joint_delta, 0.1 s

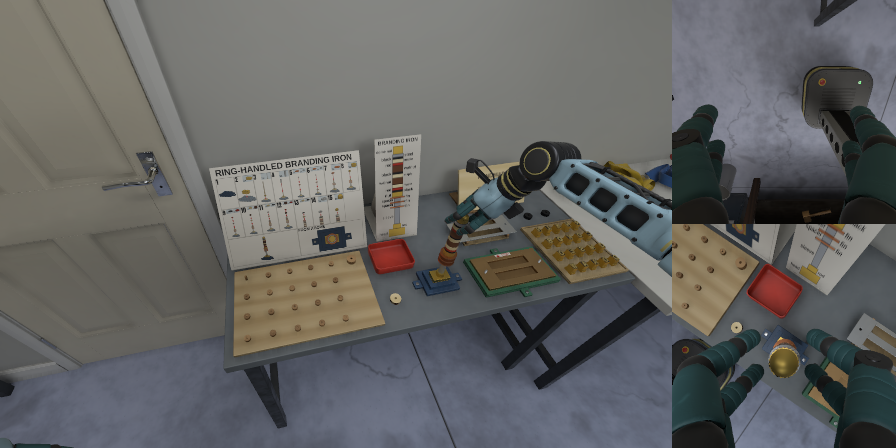R joints 56 67 -58 79 91 -65 60, 568 -406 1033, 36 26 -90, 58 -82 -1, 39, tips 19 -28 131, 19 28 131, -19 28 131, -19 -28 131. L joints 85 114 -106 143 -105 77 -59, 251 369 1009, 0 0 -100, 0 -100 0, 112, tips 19 66 131, 19 -66 131, -19 -66 131, -19 66 131. Torso joints 820. Base. Head -12 45. Camera 132 -17 1523, 69 -15 -71, -21 -98 0

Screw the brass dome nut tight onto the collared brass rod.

R469487538418625482238501m500500501r500500500 L500499500500500500500500 B500500500
